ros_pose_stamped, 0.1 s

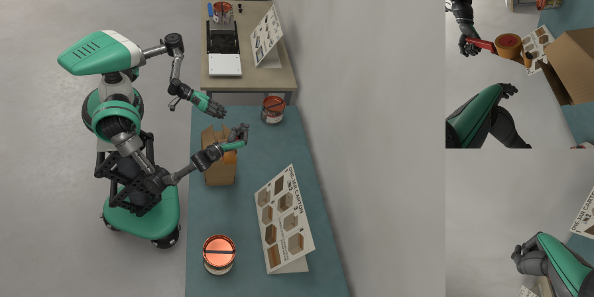R 519 -370 1354, 41 82 40, 90 -32 -29, 0, tips 34 65 102, 21 42 64, 5 40 64, -10 37 60, -22 34 59. L 467 -85 1167, 82 24 -52, -33 94 -7, 96, tips 15 22 117, 21 -113 120, 4 -115 121, -12 -113 118, -28 -110 98. Base. Camera 265 -1183 2209, 14 62 -77, 98 -17 4
right_pose: {position: {x: 0.5193, y: -0.3696, z: 1.3540}, orientation: {x: -0.506, y: -0.208, z: -0.635, w: 0.546}}
right_gripper: {position: 0.0000}
right_thumb: {thumb_x: 0.0343, thumb_y: 0.0654, thumb_z: 0.1022}
right_index: {index_x: 0.0207, index_y: 0.0418, index_z: 0.0636}
right_middle: {middle_x: 0.0052, middle_y: 0.0402, middle_z: 0.0640}
right_ring: {ring_x: -0.0099, ring_y: 0.0369, ring_z: 0.0602}
right_little: {little_x: -0.0218, little_y: 0.0339, little_z: 0.0586}
left_pose: {position: {x: 0.4668, y: -0.0847, z: 1.1669}, orientation: {x: -0.161, y: 0.856, z: 0.051, w: 0.489}}
left_gripper: {position: 0.0960}
left_thumb: {thumb_x: 0.0149, thumb_y: 0.0223, thumb_z: 0.1175}
left_index: {index_x: 0.0206, index_y: -0.1134, index_z: 0.1198}
left_middle: {middle_x: 0.0040, middle_y: -0.1152, middle_z: 0.1207}
left_ring: {ring_x: -0.0125, ring_y: -0.1130, ring_z: 0.1182}
left_little: {little_x: -0.0279, little_y: -0.1101, little_z: 0.0982}
base: {forward: 0.0000, left: 0.0000, turn_left: 0.000}

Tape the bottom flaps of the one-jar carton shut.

right_pose: {position: {x: 0.5081, y: -0.4144, z: 1.3403}, orientation: {x: -0.495, y: -0.197, z: -0.639, w: 0.555}}
right_thumb: {thumb_x: 0.0338, thumb_y: 0.0668, thumb_z: 0.1009}
right_index: {index_x: 0.0207, index_y: 0.0415, index_z: 0.0635}
right_middle: {middle_x: 0.0052, middle_y: 0.0403, middle_z: 0.0638}
right_ring: {ring_x: -0.0100, ring_y: 0.0430, ring_z: 0.0505}
right_little: {little_x: -0.0226, little_y: 0.0386, little_z: 0.0451}
left_pose: {position: {x: 0.4672, y: -0.0873, z: 1.1555}, orientation: {x: -0.251, y: 0.867, z: 0.042, w: 0.429}}
left_thumb: {thumb_x: 0.0149, thumb_y: 0.0184, thumb_z: 0.1195}
left_index: {index_x: 0.0206, index_y: -0.1089, index_z: 0.1222}
left_middle: {middle_x: 0.0040, middle_y: -0.1097, middle_z: 0.1236}
left_ring: {ring_x: -0.0125, ring_y: -0.1087, ring_z: 0.1206}
left_little: {little_x: -0.0279, little_y: -0.1058, little_z: 0.1016}
base: {forward: -0.0001, left: 0.0000, turn_left: 0.000}
